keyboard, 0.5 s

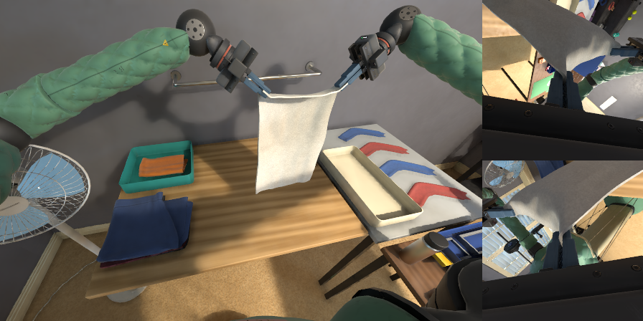R 287 201 527, -69 60 -39, 65 76 2, 3. L 63 200 480, 79 61 -8, 60 -76 25, 3. Base. Camera 1495, 0 69 72, 100 0 0

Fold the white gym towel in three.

R> a5 f42 w20 k3 l1 L> a4 f42 w20 k4 l1
